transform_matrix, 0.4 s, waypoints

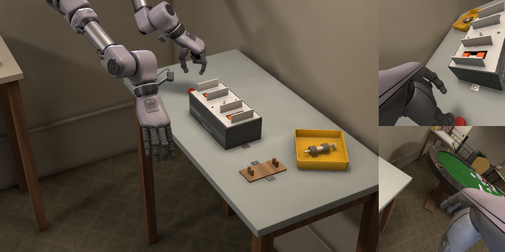R 621 44 166, 0 0 -100, 100 0 0, 96, tips 15 -12 123, 26 105 124, 5 106 125, -16 106 122, -40 102 103. L 159 316 109, 0 0 -100, -48 -88 0, 23, tips 15 -20 124, 23 -73 125, 5 -43 73, -11 -40 65, -27 -38 59. Base. Camera 1942 -349 1124, -79 28 -55, 35 94 -2
right matrix: 0.000 1.000 -0.001 0.621 1.000 0.000 0.000 0.044 0.000 -0.001 -1.000 0.166; gripper: 0.096; thumb: 0.015 -0.012 0.123; index: 0.026 0.105 0.124; middle: 0.005 0.106 0.125; ring: -0.016 0.106 0.122; little: -0.040 0.102 0.103
left matrix: 0.878 -0.479 0.000 0.159 -0.479 -0.878 0.002 0.316 -0.001 -0.002 -1.000 0.109; gripper: 0.023; thumb: 0.015 -0.020 0.124; index: 0.023 -0.073 0.125; middle: 0.005 -0.043 0.073; ring: -0.011 -0.040 0.065; little: -0.027 -0.038 0.059
base: 0.000 0.000 0.000

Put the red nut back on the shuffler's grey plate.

right matrix: 0.000 1.000 0.000 0.621 1.000 0.000 0.000 0.044 0.000 0.000 -1.000 0.167
left matrix: 0.930 -0.369 0.000 0.135 -0.369 -0.930 0.004 0.313 -0.002 -0.003 -1.000 0.067; gripper: 0.008; thumb: 0.016 -0.026 0.123; index: 0.022 -0.064 0.124; middle: 0.005 -0.044 0.073; little: -0.027 -0.038 0.058
